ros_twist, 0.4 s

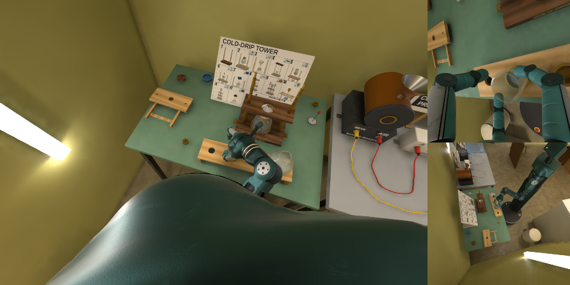R 407 -172 850, 53 11 -84, -82 -17 -55, 52, tips 0 -28 150, 32 18 152, -32 19 152. Base. Camera 92 -16 1509, 46 -12 -88, -25 -97 0

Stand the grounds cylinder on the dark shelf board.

twist: {linear: {x: 0.000, y: 0.001, z: 0.078}, angular: {x: 0.00, y: 0.00, z: 0.00}}
gripper: {position: 0.037}
thumb: {thumb_x: 0.000, thumb_y: 0.000, thumb_z: 0.000}
index: {index_x: 0.000, index_y: 0.000, index_z: 0.000}
middle: {middle_x: 0.000, middle_y: 0.000, middle_z: 0.000}
cmd_vel: {linear: {x: 0.000, y: 0.000}, angular: {z: 0.000}}
